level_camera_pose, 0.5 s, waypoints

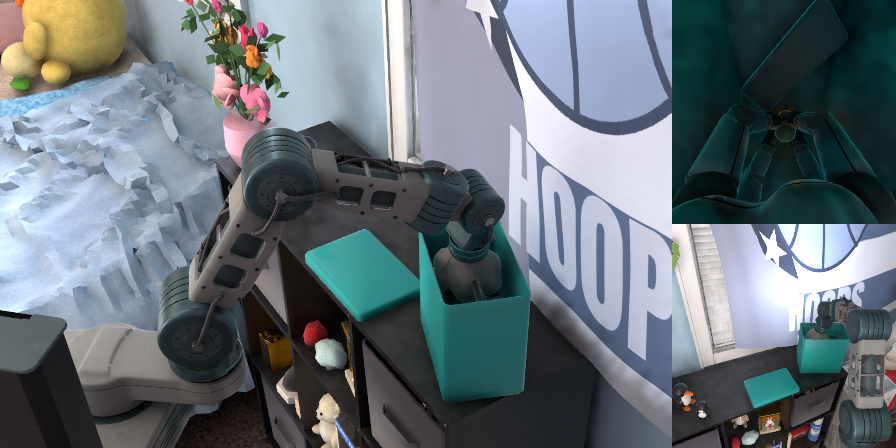R 133 1005 1086, -2 98 17, -78 -12 61, 20, tips 0 -17 156, 18 0 161, 0 21 162, -20 0 162. Camera 1051, -4 60 80, 100 7 0
R533751522498598517422488561020t500500500i500500500m500500500r500500500

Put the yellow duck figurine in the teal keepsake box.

R533751522498599517422488561032t500492500i505500500m500504500r495500500
